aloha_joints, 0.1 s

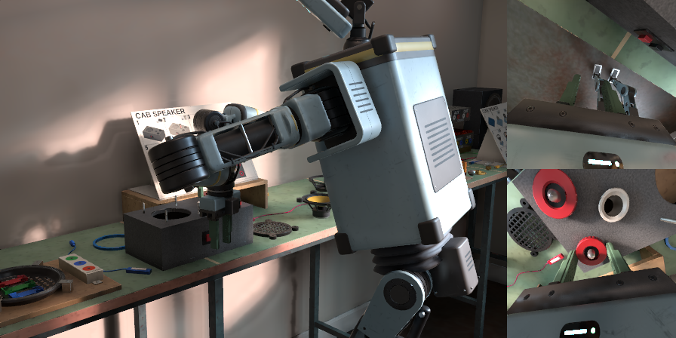R joints 87 2 -74 73 -113 98 97, 498 34 130, -2 1 -100, 51 86 0, 53. L joints 82 64 -90 136 -114 83 75, 306 253 82, 0 0 -100, 2 -100 0, 41. Torso joints 474. Base. Camera -522 1399 576, 53 -82 -22, -84 -54 0
[1.436, 1.110, -1.566, 2.377, -1.990, 1.448, 1.310, 0.37, 1.524, 0.043, -1.290, 1.281, -1.965, 1.708, 1.697, 0.48, 0.474, 0.000, 0.000, 0.000]

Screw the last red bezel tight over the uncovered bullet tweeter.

[1.436, 1.109, -1.566, 2.377, -1.990, 1.449, 1.310, 0.37, 1.495, 0.032, -1.247, 1.277, -2.012, 1.740, 2.153, 0.47, 0.474, 0.000, 0.000, 0.000]
